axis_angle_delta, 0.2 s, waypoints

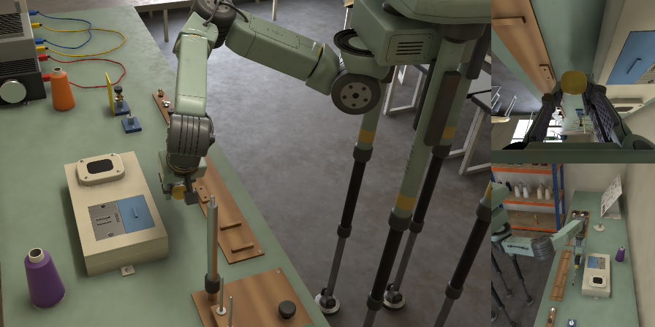R 650 152 895, 9 -50 -86, 98 18 0, 32. Base. Camera 668 1017 1626, -15 -78 -61, -99 16 4

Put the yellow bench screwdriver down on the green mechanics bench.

position: -0.2 1.1 -2.5; rotation: 0.99 0.14 0.02 3.9; gripper: 3.0
base: 0.0 0.0 0.0
